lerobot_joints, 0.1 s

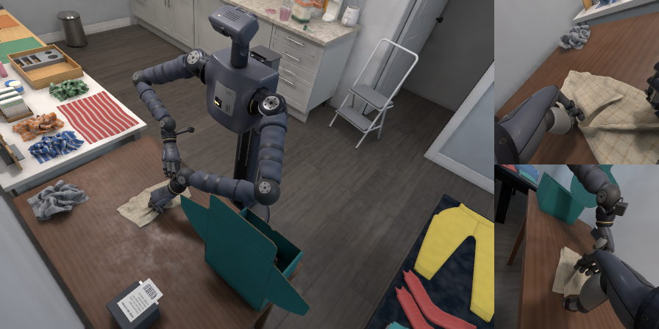R joints 48 52 -91 129 15 -34 44, 363 -31 40, 13 26 -96, 52 80 29, 62, tips 16 6 125, 21 83 125, 4 84 125, -13 84 122, -28 86 109. L joints 62 41 -88 106 42 -49 51, 509 68 26, -6 -10 -99, -88 48 1, 0, tips 6 -51 119, 21 -43 123, 4 -65 123, -13 -51 122, -28 -53 110. Torso joints 704. Base. Camera 868 768 1057, -55 -44 -71, -70 71 11
{"right_j1.pos": 47.7, "right_j2.pos": 51.7, "right_j3.pos": -90.7, "right_j4.pos": 129.0, "right_j5.pos": 14.9, "right_j6.pos": -33.5, "right_j7.pos": 43.9, "right_grip.pos": 65, "right_thumb_x.pos": 16.1, "right_thumb_y.pos": 6.0, "right_thumb_z.pos": 124.6, "right_index_x.pos": 21.0, "right_index_y.pos": 83.2, "right_index_z.pos": 125.4, "right_middle_x.pos": 4.0, "right_middle_y.pos": 83.6, "right_middle_z.pos": 125.2, "right_ring_x.pos": -12.7, "right_ring_y.pos": 84.0, "right_ring_z.pos": 121.5, "right_little_x.pos": -27.8, "right_little_y.pos": 85.8, "right_little_z.pos": 108.9, "left_j1.pos": 61.5, "left_j2.pos": 40.6, "left_j3.pos": -88.0, "left_j4.pos": 105.8, "left_j5.pos": 41.7, "left_j6.pos": -48.9, "left_j7.pos": 50.9, "left_grip.pos": 0, "left_thumb_x.pos": 5.8, "left_thumb_y.pos": -51.0, "left_thumb_z.pos": 118.8, "left_index_x.pos": 20.7, "left_index_y.pos": -43.2, "left_index_z.pos": 123.0, "left_middle_x.pos": 3.8, "left_middle_y.pos": -65.0, "left_middle_z.pos": 123.4, "left_ring_x.pos": -12.5, "left_ring_y.pos": -51.4, "left_ring_z.pos": 121.8, "left_little_x.pos": -27.7, "left_little_y.pos": -53.2, "left_little_z.pos": 109.6, "t1.pos": 704.4, "forward.pos": 0.0, "left.pos": 0.0, "turn_left.pos": 0.0}

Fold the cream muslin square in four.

{"right_j1.pos": 52.1, "right_j2.pos": 51.3, "right_j3.pos": -90.9, "right_j4.pos": 129.7, "right_j5.pos": 20.9, "right_j6.pos": -36.4, "right_j7.pos": 43.3, "right_grip.pos": 62, "right_thumb_x.pos": 15.4, "right_thumb_y.pos": 8.8, "right_thumb_z.pos": 124.6, "right_index_x.pos": 20.9, "right_index_y.pos": 83.9, "right_index_z.pos": 125.4, "right_middle_x.pos": 4.0, "right_middle_y.pos": 84.3, "right_middle_z.pos": 125.2, "right_ring_x.pos": -12.7, "right_ring_y.pos": 84.7, "right_ring_z.pos": 121.5, "right_little_x.pos": -27.7, "right_little_y.pos": 86.3, "right_little_z.pos": 108.8, "left_j1.pos": 61.5, "left_j2.pos": 40.6, "left_j3.pos": -88.0, "left_j4.pos": 105.8, "left_j5.pos": 41.7, "left_j6.pos": -48.8, "left_j7.pos": 50.8, "left_grip.pos": 0, "left_thumb_x.pos": 19.7, "left_thumb_y.pos": -77.8, "left_thumb_z.pos": 102.4, "left_index_x.pos": 17.4, "left_index_y.pos": -24.6, "left_index_z.pos": 112.0, "left_middle_x.pos": 4.1, "left_middle_y.pos": -58.1, "left_middle_z.pos": 121.2, "left_ring_x.pos": -12.1, "left_ring_y.pos": -50.8, "left_ring_z.pos": 121.6, "left_little_x.pos": -27.6, "left_little_y.pos": -53.5, "left_little_z.pos": 109.5, "t1.pos": 704.4, "forward.pos": 0.0, "left.pos": 0.0, "turn_left.pos": 0.0}
